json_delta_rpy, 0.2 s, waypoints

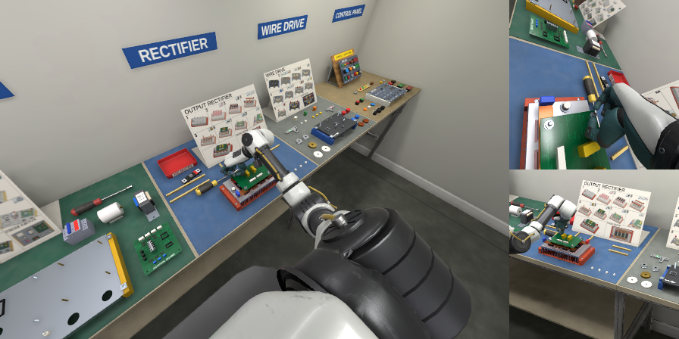R 508 -307 84, 5 7 -100, 61 79 8, 7, tips 18 31 106, 18 63 109, 7 44 70, -10 41 62, -22 40 56. Base. Head -39 48. Camera 53 -54 698, 52 -42 -75, -63 -77 0

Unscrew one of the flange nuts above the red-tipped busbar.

{"arm": {"position": {"x": 0.0, "y": -1.2, "z": -0.5}, "rotation": {"roll": 0.1, "pitch": 0.1, "yaw": -5.0}, "grip": 0.07, "thumb": {"thumb_x": -0.5, "thumb_y": 0.2, "thumb_z": -0.2}, "index": {"index_x": -0.3, "index_y": 0.8, "index_z": -0.1}, "middle": {"middle_x": 0.0, "middle_y": 0.1, "middle_z": 1.0}, "ring": {"ring_x": 0.0, "ring_y": -1.0, "ring_z": 1.0}, "little": {"little_x": 0.2, "little_y": 0.0, "little_z": 1.1}}, "base": {"forward": 0.1, "left": 0.0, "turn_left": 0.0}, "head": {"pan": 0.5, "tilt": 0.0}}
